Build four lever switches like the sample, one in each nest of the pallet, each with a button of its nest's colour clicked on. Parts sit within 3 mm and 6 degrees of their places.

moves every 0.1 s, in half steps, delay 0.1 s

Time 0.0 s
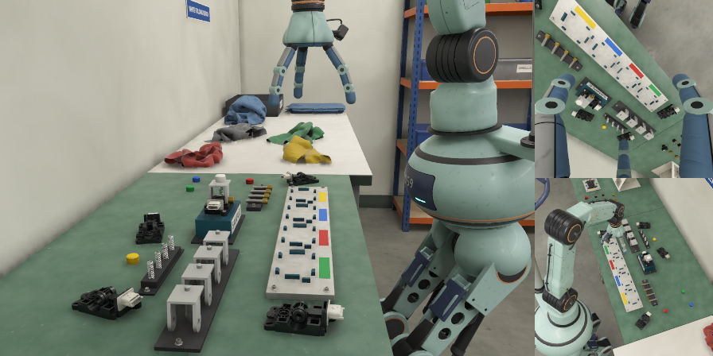C516 R518522468499600500515500401142t500418647i571541647m429541647e582419511

hold
B501501500
B502505500
B504510500
B507515500
B509520500
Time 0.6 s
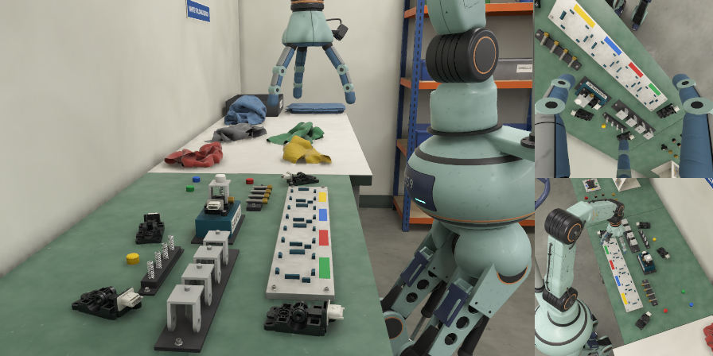C516 R518522467499600500515500401142t500418647i571541647m429541647e582419509

B511524500
B512527500
B514530500
B515533500
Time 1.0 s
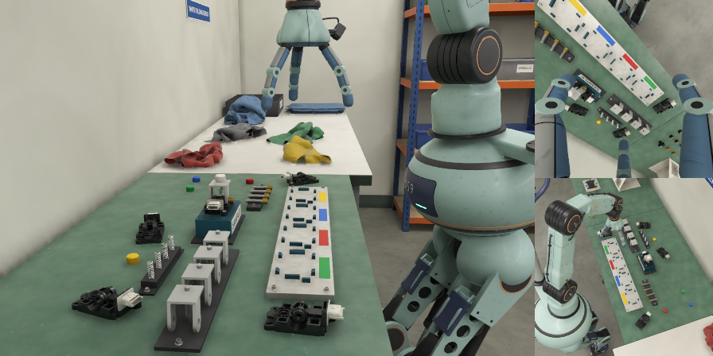C516 R515522456499600500515500401142t500418647i571541647m429541647e579419499

B516535500
B517537500
B517537500
B517537500
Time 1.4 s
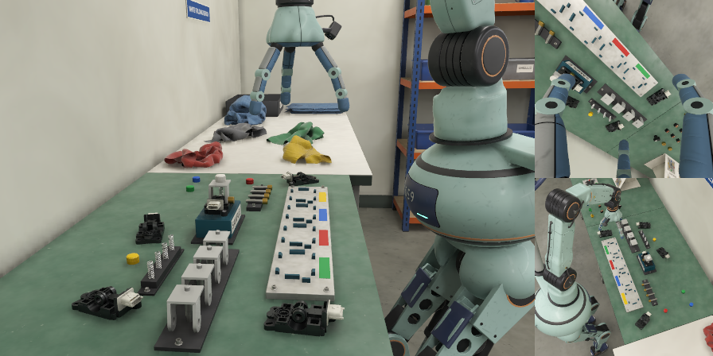C516 R510522440499600500515500401142t500418647i571541647m429541647e575419483

B517536500
B516536500
B515534500
B514531500
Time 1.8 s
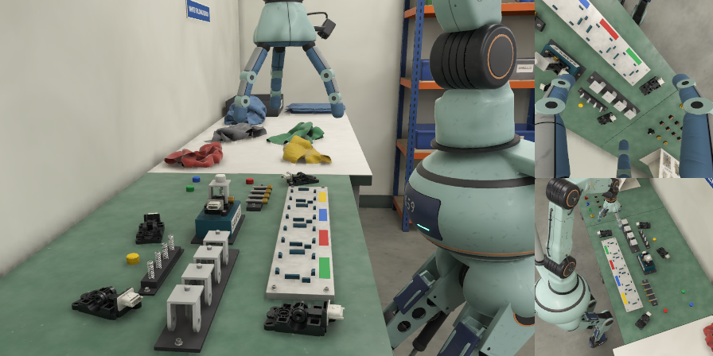C516 R506522423499600500515500401142t500418647i571541647m429541647e570419466

B513527500
B511523500
B509520500
B506515500
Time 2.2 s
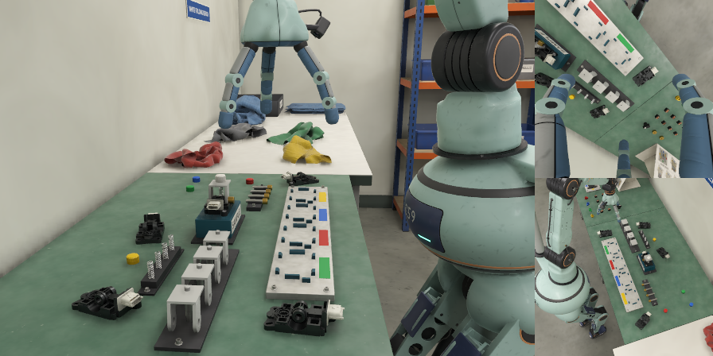C516 R502522410499600500515500401142t500418647i571541647m429541647e566419453

B505511500
B503506500
hold
hold
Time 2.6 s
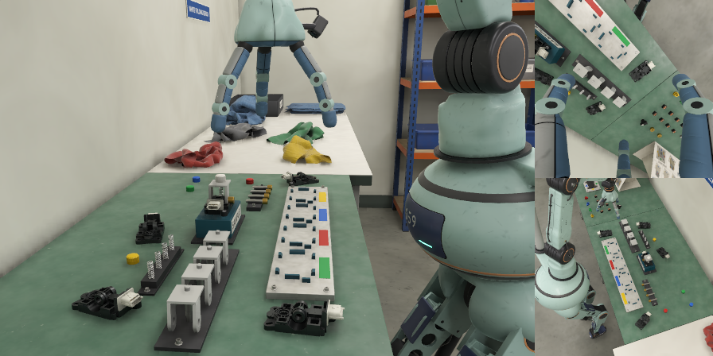C516 R501522404499600500515500401142t500418647i571541647m429541647e565419448

hold
hold
hold
R500502498t500505500i495497500m505497500
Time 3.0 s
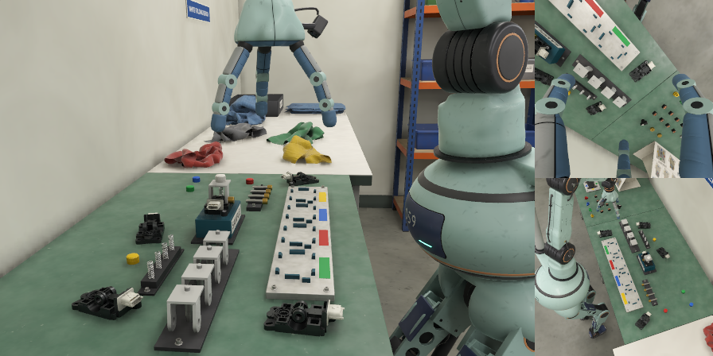C516 R501522405499600500515500401142t500418647i571541647m429541647e565419448

R502504498t500512500i490494500m510494500
R505510497i490494500m510494500
R508518491500498498500t500510499i491495499m509495499
R511528486498498498500t500507500i491495500m509495500
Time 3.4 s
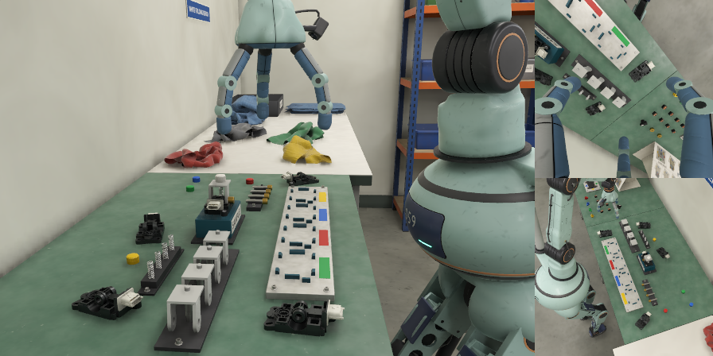C516 R501523404499600500515500401127t500428647i562536647m438536647e565419447

R515538482499498496500t500506500i490495500m510495500
R520546481499496496500t500505500i490494500m510494500
R520552477497496495500t500506500i490494500m510494500
R520554477497496493500t500507500i490494500m510494500
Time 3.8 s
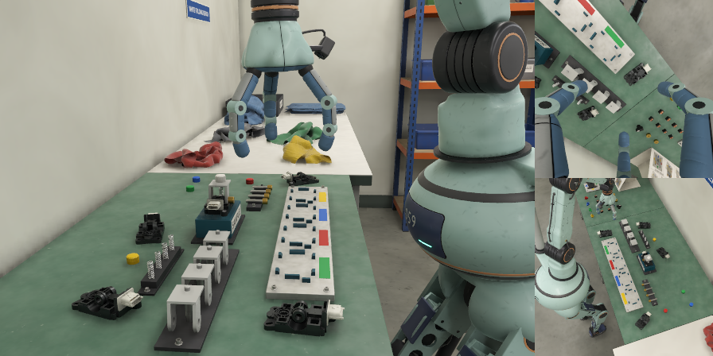C516 R504531401502600499518499402105t500436647i551530647m449530647e561421444

R520558477497494491500t500508500i490494500m510494500
R518558477497494491500t500508500i496498500m504498500
R518556479497494491500t500509500i496498500m504498500
R518556481497494491500t500509500i497498500m503498500
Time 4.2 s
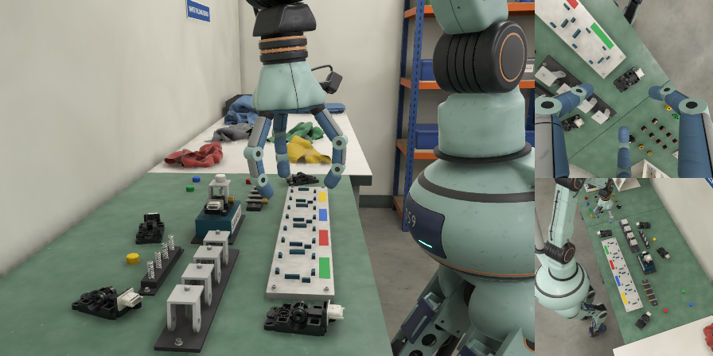C516 R509544396508600498521496402083t500445647i541523647m459523647e555425439

R518558481495494491500t500509500
R516560480495494493500t500508499i485491497m515491497
R515560482497494493500t500504500i499499500m501499500
R513560486499496494500t500512498i486492497m514492497
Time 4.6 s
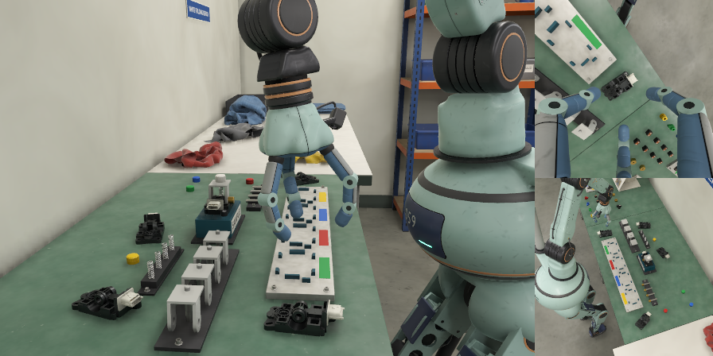C516 R513556391514599496526493404069t500456647i536521647m464521647e548430432

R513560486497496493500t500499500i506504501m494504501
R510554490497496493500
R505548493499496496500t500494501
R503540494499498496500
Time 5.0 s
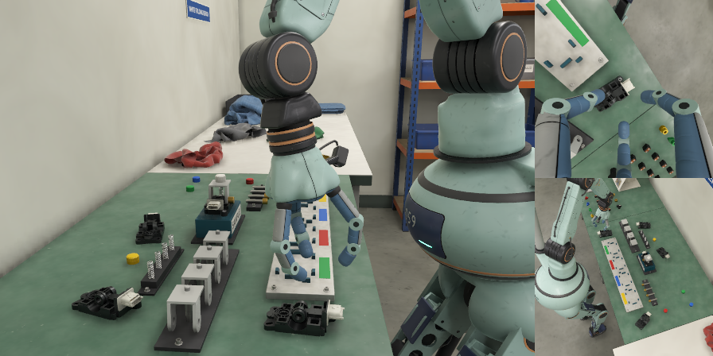C516 R516569388520598496528490405062t500459646i533519646m467519646e541438426

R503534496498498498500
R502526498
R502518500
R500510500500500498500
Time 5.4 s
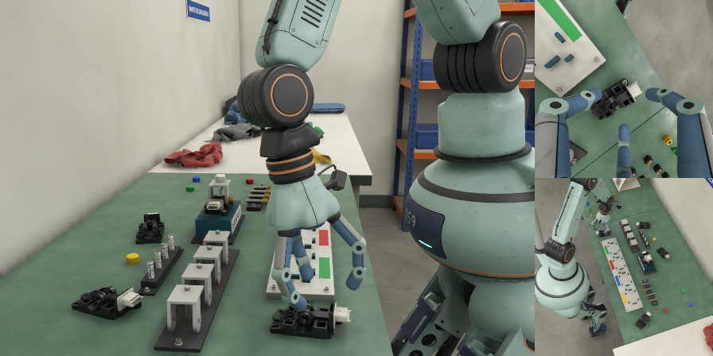C516 R516577387521598495530489405070t500457647i537522647m463522647e537443423

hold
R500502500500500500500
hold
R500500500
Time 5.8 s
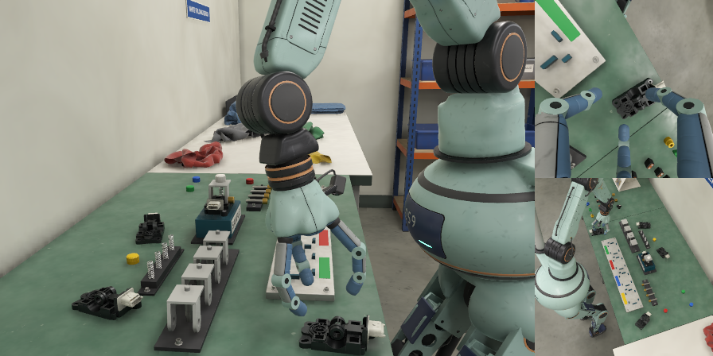C516 R516578387522597495530489405070t500457647i537522647m463522647e536444422

hold
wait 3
R505500497
R512498490
R528498479
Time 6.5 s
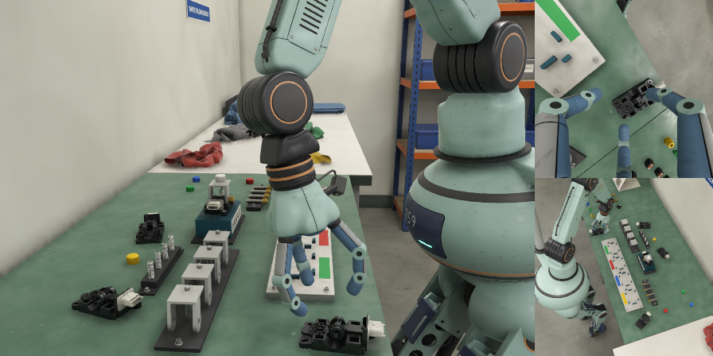C516 R517578387522597495530489405070t500457647i537522647m463522647e537444422

R542498467
R545500463
R540500466500502500500
R526500480
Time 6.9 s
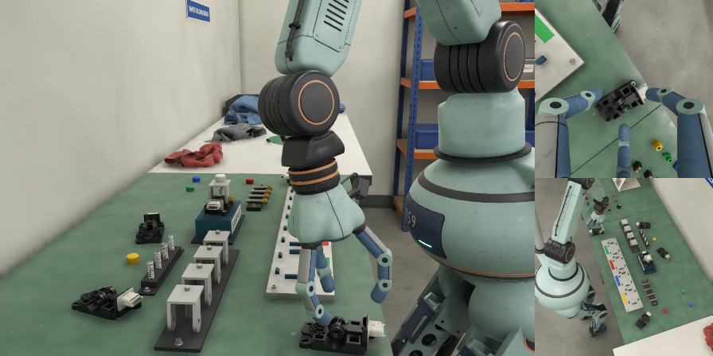C516 R524578381522597496530489405070t500457647i537522647m463522647e540443418

R514500490
hold
hold
R500500500
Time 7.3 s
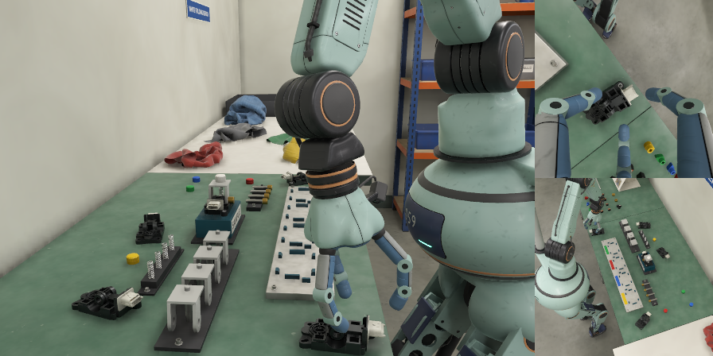C516 R528578378522597495529489405070t500457647i537522647m463522647e542443416

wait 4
R500510500
R500522498
R500528498
R500528500
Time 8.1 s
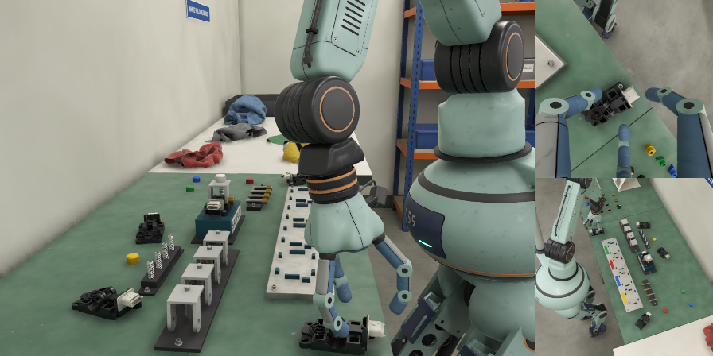C516 R528580378522597495529489405070t500457647i537522647m463522647e541444415

R500524500
R500522500t500506500i495497500m505497500
R500514500t500512500i490494500m510494500
R500510500t500512500i490494500m510494500
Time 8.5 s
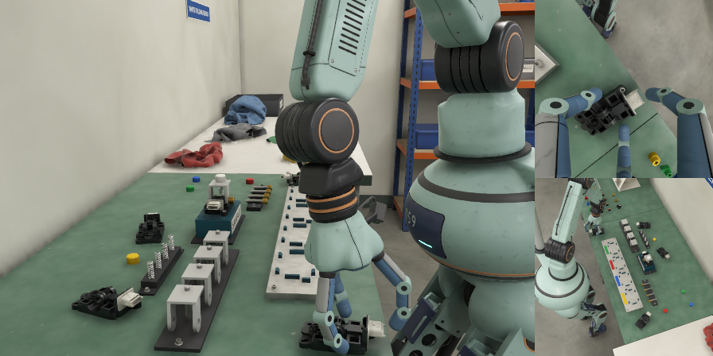C516 R528586378522597495529489405069t500458647i537521647m463521647e539448413

Rt500501500i498499500m502499500
Rt500503498i495497498m505497498
Rt500506498i491494497m509494497
Rt500509497i489494496m510493496
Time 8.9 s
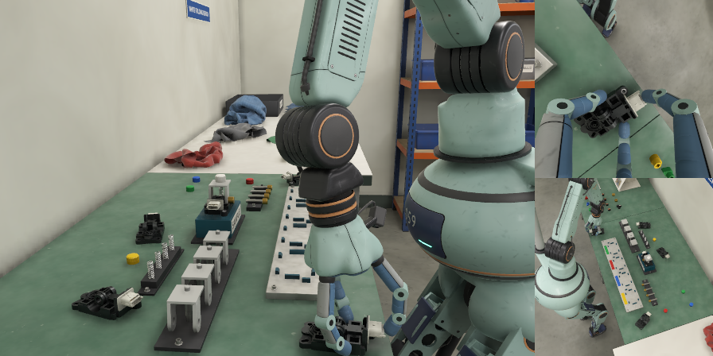C516 R528587378522597495529489405057t500464647i532519647m469519647e538449413

Rt500508498i490494497m509493497
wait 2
R500494500
R499486504500504500500
R493474517500516500500
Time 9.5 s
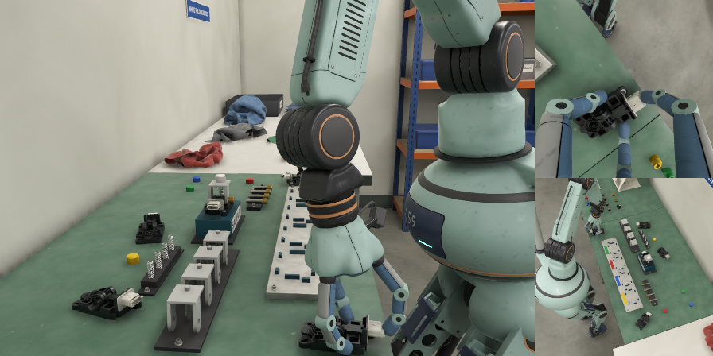C516 R528587378522597495529489405055t500464646i530517646m469518646e539448413

R486466534500532500500
R476470555500552500500
R470480568502566502500
R469488574504578503500
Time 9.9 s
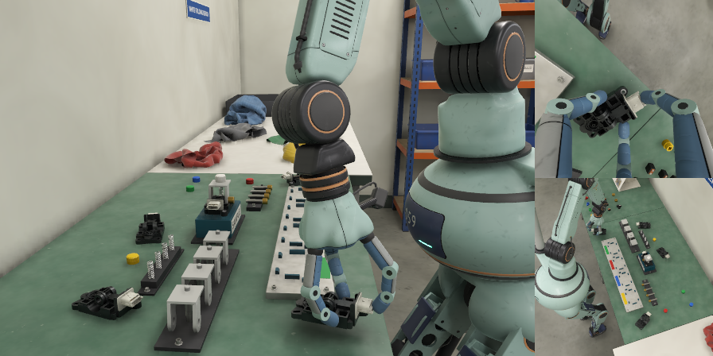C516 R525581385520597490506489401055t500464646i530517646m469518646e539442420

R469494572504582501500
R469498572502582500500
R469500574502584502500
R471500572504578503500
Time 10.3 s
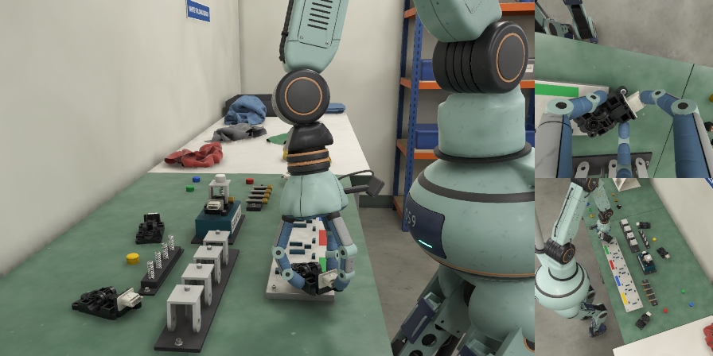C516 R518579400511598482449490415055t500464646i530517646m469518646e538438432

R472500568504568501500
R476500559502552500500
R480500547502536500500
R487500530502520500500
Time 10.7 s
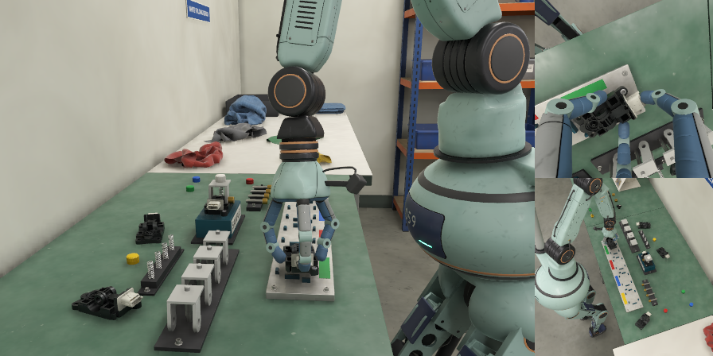C516 R511579415500598480413490451055t500464646i530517646m469518646e537435440

R493502515502510500500i492495498m508492497
hold
hold
hold
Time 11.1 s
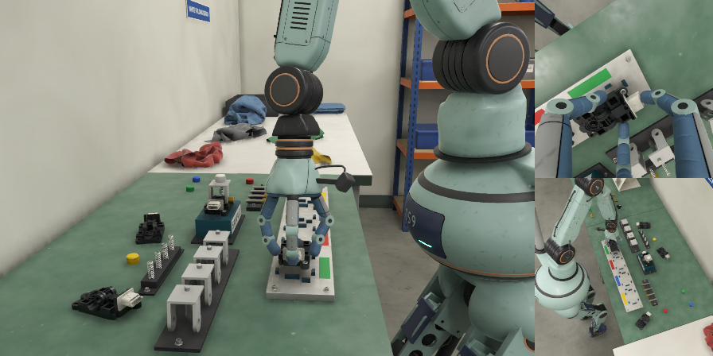C516 R509579419498598481409491460055t500464646i530517646m469517646e536435442

hold
hold
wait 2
R502506502498496500500
R501514504496494499500
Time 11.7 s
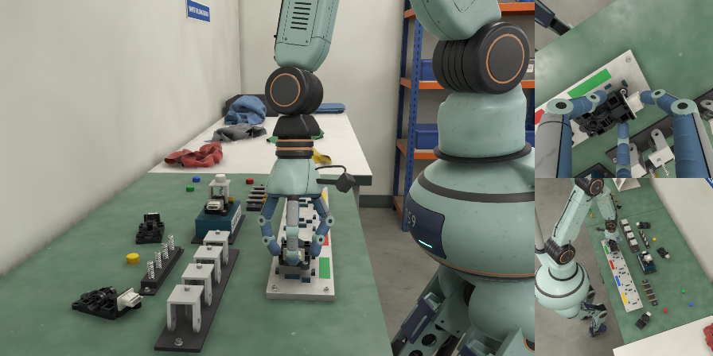C516 R509579419498598481409491460055t500464646i530517646m469517646e536435442

R501518504
R500518502
R500516500
R500512500
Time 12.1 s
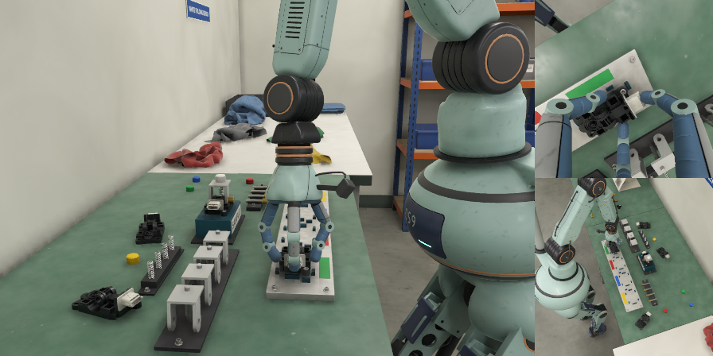C516 R510582420499598480410490457055t500464646i530517646m469517646e533438442

Ri493494498
R500504500
hold
hold
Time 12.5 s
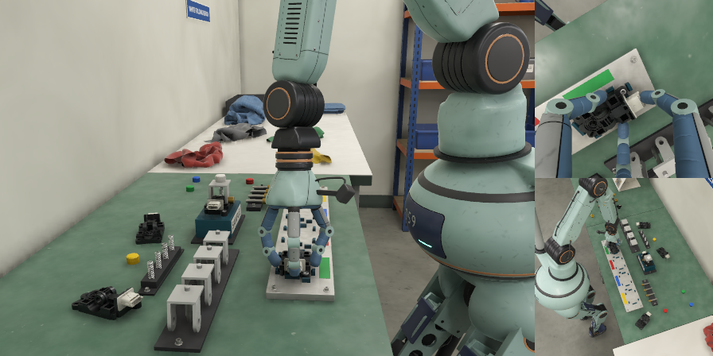C516 R510584420499598480410490457055t500464646i530517646m469517646e532439442

Rt500506498i495496498m507495498
R500500500t500502500i498499500m502498500
Rt500499500i501501500m499500500
Rt500497500i503502500m497502500
Rt500495500i504502500m496502500
Rt500496500
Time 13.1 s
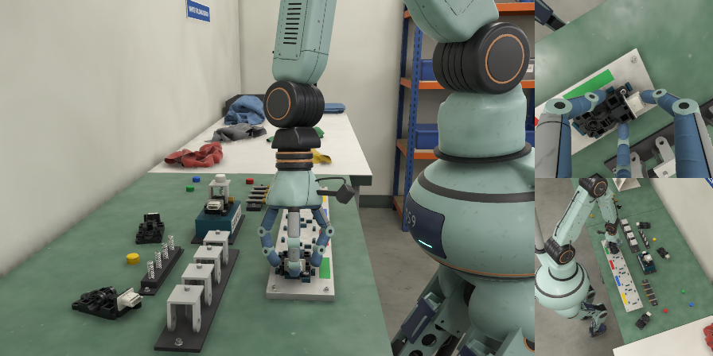C516 R510584420499598480410490457059t500462646i532518646m467518646e532439442

Ri503502500
R500498500i503502500m499501500
R500494500m499501500
R500484500t500498500i503501500m498502500
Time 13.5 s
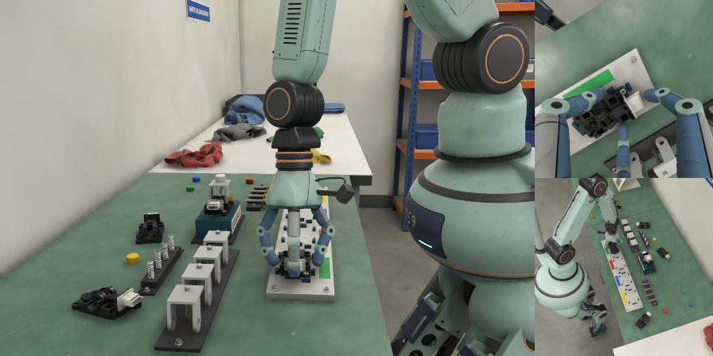C516 R510584420499598480410490457066t500458646i535520646m464520646e532439442

R492462497498494500500
R481440493498486500500
R458434485500474500500
R433438478500464500500
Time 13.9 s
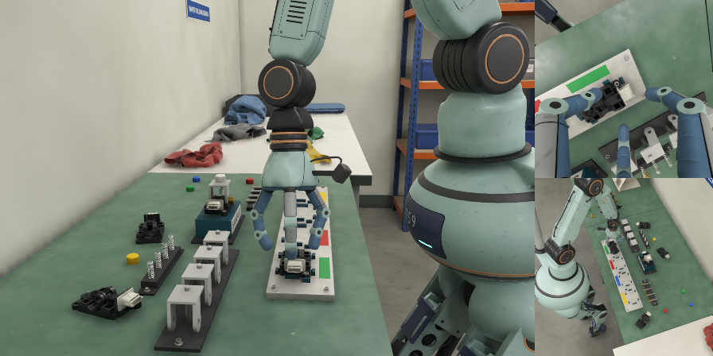C516 R507574418500598479413490451070t500457646i537521646m463521646e538434444

R411454472500454498500
R402472471500450500500
R400486468498448500500
R400492468498446500500i500501501
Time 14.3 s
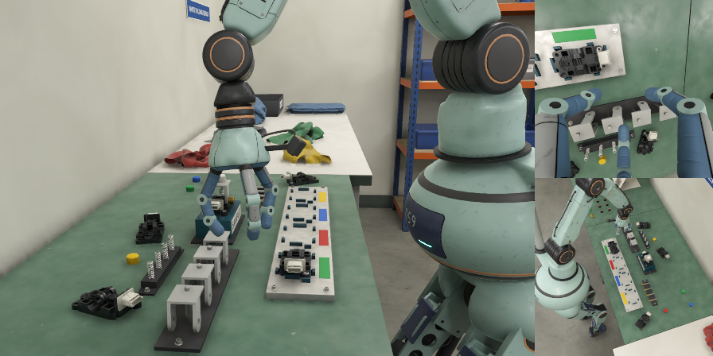C516 R488565412508598481435490425070t500457646i537521646m463521646e536435443

R398500466498444502500
R398504466498444502500
R398512466498446502500
R400518466498450502500
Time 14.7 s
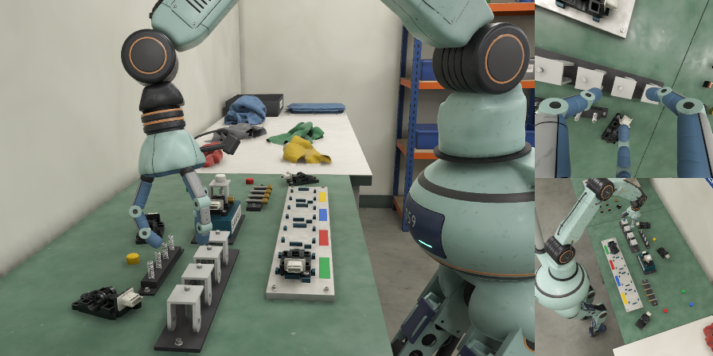C516 R467565406516598485471490405070t500457646i538522647m463521646e523449439

R404530469498454502500
R415542473498462502500
R441548480498472502500
R466546488498482502500
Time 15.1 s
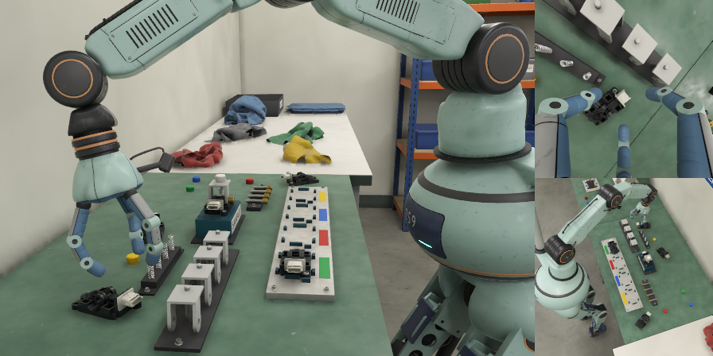C516 R448573400521597490503489401070t500457646i538522647m463521646e511473433

R485530493500490502500
R494516497
R498506500
hold
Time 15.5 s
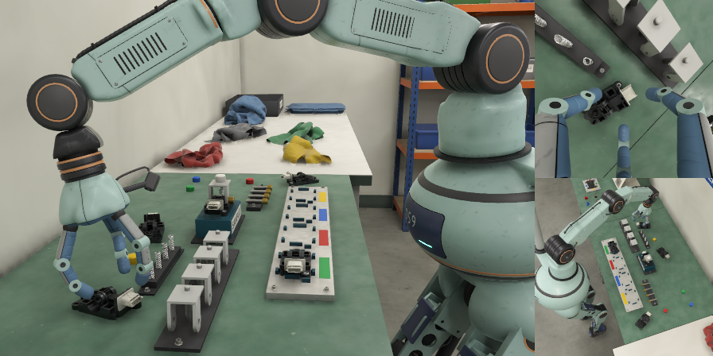C516 R445578398521597491510489401070t500457646i538522647m463521646e508485431

hold
hold
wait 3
R500508502500498500500
R502518502
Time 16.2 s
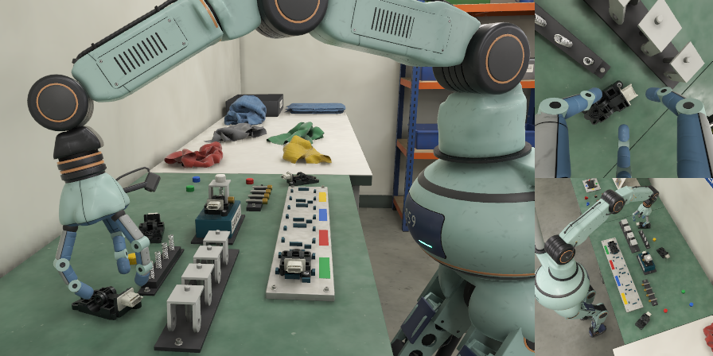C516 R445578399521597491510489401070t500457646i538522647m463521646e508485431

R502526502
R500528500
R500526500
R500520500t500506501i495497500m505498501
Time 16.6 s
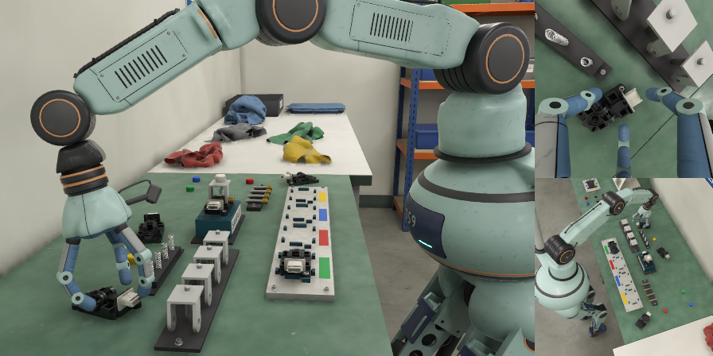C516 R445584399521597491510489401070t500457646i538522647m463521646e507487431

R500514500t500512501i489494500m510495501
R500510500t500512500m510494500
Rt500502499i498499499m502499499
Rt500503498i496497498m504497498
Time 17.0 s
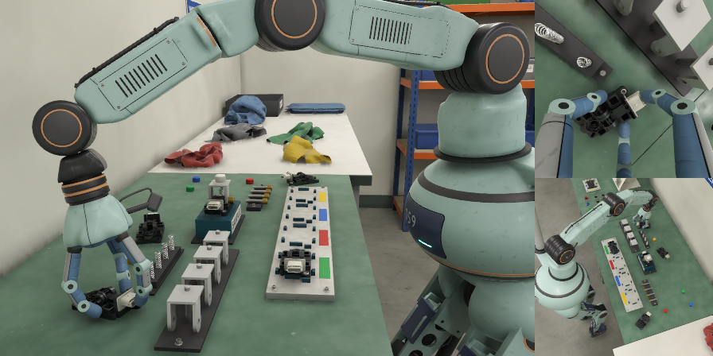C516 R445586399521597491510489401056t500465647i531518647m469519647e507490431

Rt500506498i492495497m508494497
Rt500509498i490494497m510493497
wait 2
R498494500
R500484502500502500500
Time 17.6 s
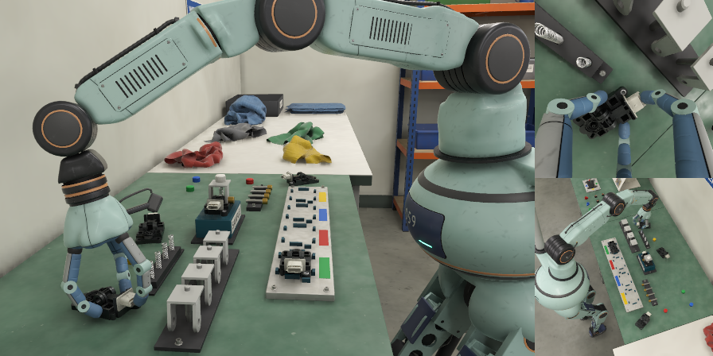C516 R445587399521597491510489401055t500465646i530517646m469519646e507490431

R511464508500508500500
R523446518500514500500
R545438534500524500500
R564444550500532500500
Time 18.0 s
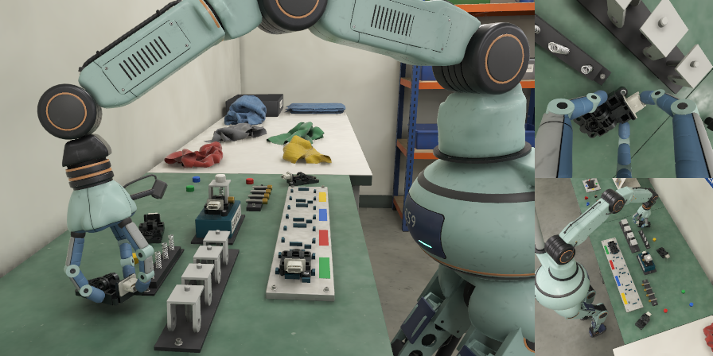C516 R447580401520598490505489401054t500465646i530517646m469519646e508480433

R581456561500540500500
R586470566502544500500m509492497
R586482566502546500500
R588490566502548498500
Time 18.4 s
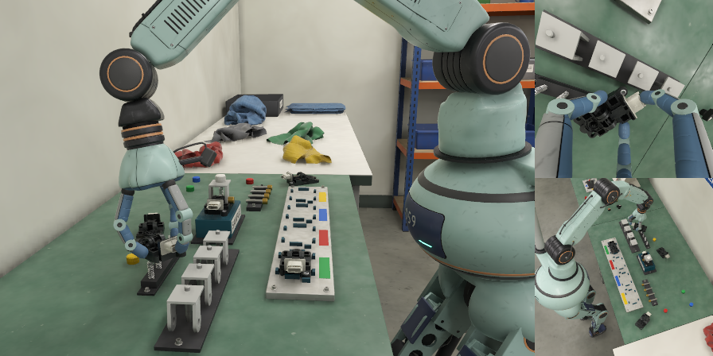C516 R463570413515598485477489403054t500465646i530517646m469518646e518455441

R588496566502548498500
R588498566502548498500
R588500566502548498500
R588504566502548498500
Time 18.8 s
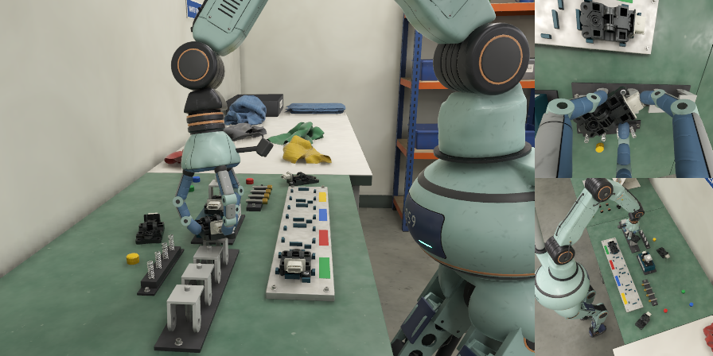C516 R481569427508598481444489418054t500465647i529517646m469518646e529440449

R588508566502546498500
R586510564502542498500
R583518561502538498500
R576526556502532498500
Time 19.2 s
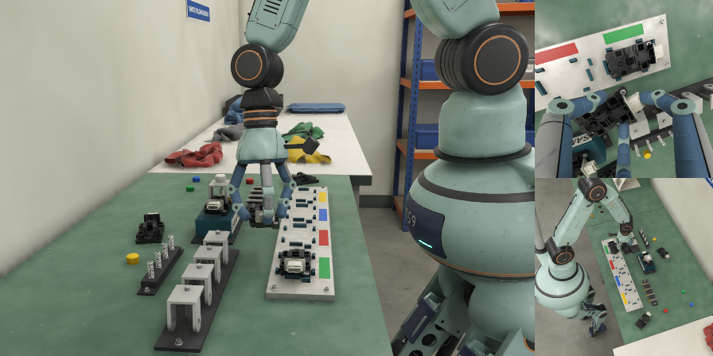C516 R500571441502598480419490442054t500465647i529517646m468518646e538432456

R556532542502524498500
R538534527502516498500
R518526513502508500500
R507516505
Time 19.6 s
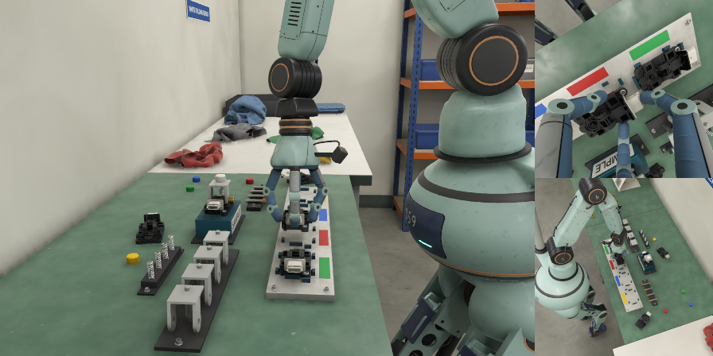C516 R512577451499598481410490458054t500465647i529517646m468518646e538432460

R502506500500500500500
hold
R500500500
hold
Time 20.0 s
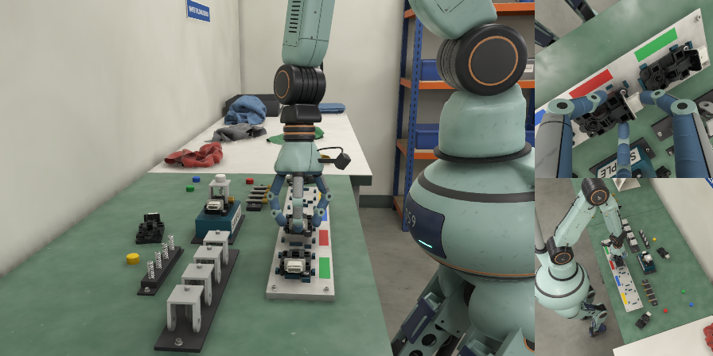C516 R513579451498598481409490459054t500465647i529517646m468518646e536433461

Ri493495498m509492497
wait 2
R498508500
R498514502498498498500
R498518502
R500518500
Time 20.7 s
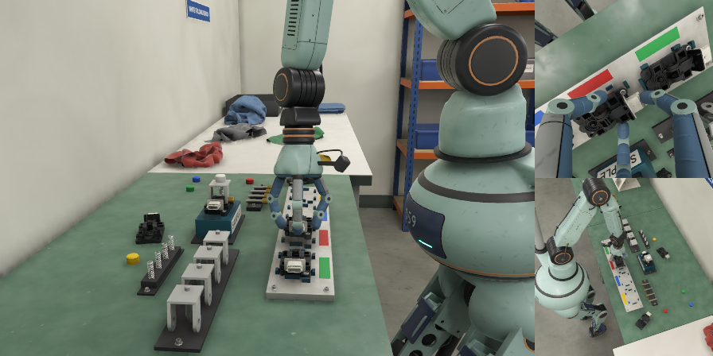C516 R513580451499598481409491459054t500465647i529517646m468518646e534435461

R502514500
R500510500t500509497i494496498m510492497
R500506500
R500504500
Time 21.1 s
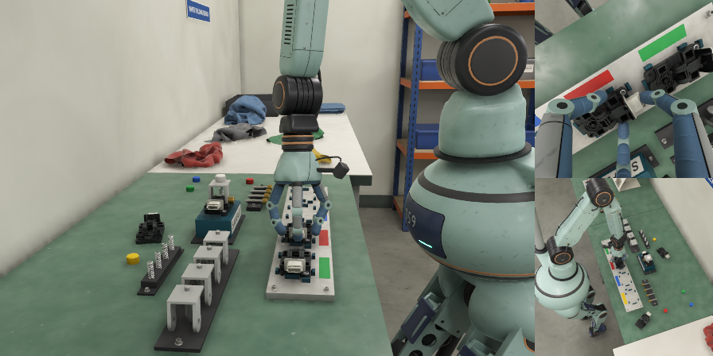C516 R513584452499598480409491458054t500465647i529517646m468518646e531437461

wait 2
Rt500506498i496497499m507494498
R500500500t500502500i499499500m503498500
Rt500499500i501501500m499501500
Rt500497500i503502500m497502500
Rt500495500i504502500m496502500
